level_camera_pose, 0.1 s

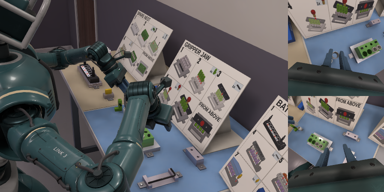R 63 535 838, 29 78 55, 89 -1 -45, 45. L -36 588 1140, 61 79 -11, -18 0 -98, 22. Base. Camera 692, 1 46 89, 100 -3 0
R516634459529578555589499455045 L491647535561579489482500402022 B500500500

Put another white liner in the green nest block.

L493646521559578480468500405000
